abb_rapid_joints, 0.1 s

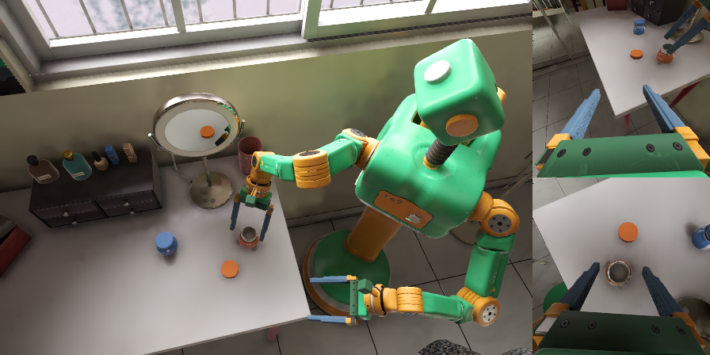R joints 122 2 122 127 105 68 -142, 336 -331 66, 50 10 -86, 21 -98 0, 80. L joints 39 24 -49 111 -126 56 -6, 403 -78 94, 36 -78 -51, -91 -42 1, 80. Torso joints 670. Camera 652 -88 987, -46 -27 -85, -55 84 3
T_ROB_R: MoveAbsJ [122.5,2.4,122.3,126.8,105.0,67.7,-141.9], vmax, fine, tool0;
T_ROB_R: g_MoveTo 79.7;
T_ROB_L: MoveAbsJ [38.8,24.4,-48.7,111.2,-125.7,55.7,-5.6], vmax, fine, tool0;
T_ROB_L: g_MoveTo 80.0;
Set_torso [670.0];

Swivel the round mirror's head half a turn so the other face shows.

T_ROB_R: MoveAbsJ [129.8,-2.3,114.0,128.5,95.9,68.3,-129.8], vmax, fine, tool0;
T_ROB_R: g_MoveTo 75.7;
